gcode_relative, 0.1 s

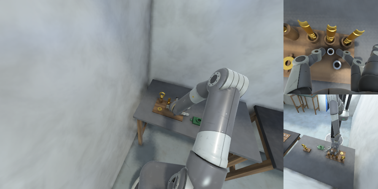R 690 -53 39, 59 -13 -80, -17 -99 4, 34, tips 0 -29 176, 30 125 157, 0 27 178, -30 125 157. Base. Camera 20 167 906, 68 9 -73, 13 -99 0

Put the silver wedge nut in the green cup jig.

G91 G1 X0.0 Y0.0 Z0.0 A0.0 B0.0 C0.0 S30.8
M100 (thumb) 0.0 2.1 0.2
M100 (middle) 0.0 -1.7 0.0
